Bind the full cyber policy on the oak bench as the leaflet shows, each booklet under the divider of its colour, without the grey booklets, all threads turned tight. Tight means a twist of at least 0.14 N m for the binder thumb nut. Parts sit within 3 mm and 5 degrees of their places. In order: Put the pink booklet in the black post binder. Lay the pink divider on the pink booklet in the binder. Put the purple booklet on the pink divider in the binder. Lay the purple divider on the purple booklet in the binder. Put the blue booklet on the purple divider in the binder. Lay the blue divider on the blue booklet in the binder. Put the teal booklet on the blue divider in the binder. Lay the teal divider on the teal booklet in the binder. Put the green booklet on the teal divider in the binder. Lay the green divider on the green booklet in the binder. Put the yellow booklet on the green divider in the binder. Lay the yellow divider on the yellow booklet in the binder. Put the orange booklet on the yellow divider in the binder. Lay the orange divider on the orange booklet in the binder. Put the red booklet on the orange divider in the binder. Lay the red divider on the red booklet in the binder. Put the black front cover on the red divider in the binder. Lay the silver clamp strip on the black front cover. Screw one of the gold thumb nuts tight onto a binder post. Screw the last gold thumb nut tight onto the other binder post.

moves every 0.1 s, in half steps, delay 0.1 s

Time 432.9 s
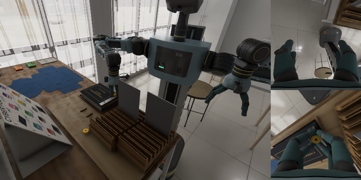C533 R475623424500600500529500404001t519492631i519509631m481508632r481491631e444566494 L596585361500600500415500553112t519566631i519434631m481434631r481566631e666560372

R502498502500582500500t500502499i500498499m500496498r500503499
R502500502500612500500t500504498i500493497m500492496r500507497
R500500502500624500500i500494498m500492497
R500500502500626500500t500505499i500494498m500491497
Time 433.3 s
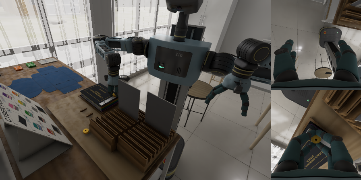C533 R475623424500600500480500402000t519494631i519507631m481507632r481494631e444566494 L596585361500600500415500553112t519566631i519434631m481434631r481566631e666560372

R500500502500628502500t500505498
R500500502500628502500
R500500502500628500500
R500500502500628500500
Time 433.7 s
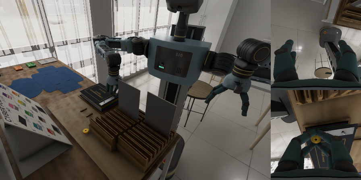C533 R475623424500600500417500444000t519494631i519507631m481506632r481494631e444567494 L596585361500600500415500553112t519566631i519434631m481434631r481566631e666560372

R500500502500628500500
R500500502500628500500
R500500502500626500500e498492500
R500500502500626502500
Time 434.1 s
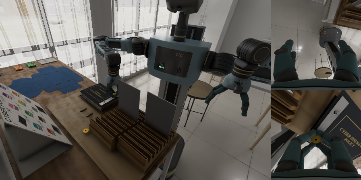C533 R475623424501600500402501519000t519494631i519507631m481506632r481494631e444567494 L596585361500600500415500553112t519566631i519434631m481434631r481566631e666560372

R500498502500628502500
R502498502500628500500
R502500502500628500500
R500500502500628500500
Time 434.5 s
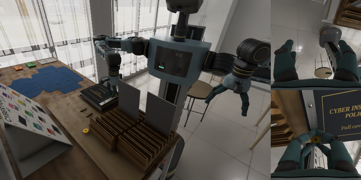C533 R475623424500600500443500582000t519494631i519507631m481506632r481494631e444566494 L596585361500600500415500553112t519566631i519434631m481434631r481566631e665560372

R500500502500628500500
R500500502500628500500
R500500502500626500500
R500498502500626500500
